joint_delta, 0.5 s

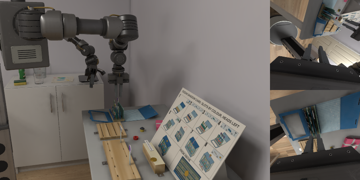R joints 89 9 -113 91 -67 -1 95, 504 -83 144, 0 0 -100, 98 -22 0, 13. L joints 77 45 -116 90 -29 42 -44, 444 191 140, -30 -77 -56, 4 -60 80, 24. Torso joints 872. Base. Camera -68 -1323 602, 46 84 -30, 88 -48 1

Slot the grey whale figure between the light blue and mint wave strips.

R520682467697514434503500 L500500500501500499501500 B500500500
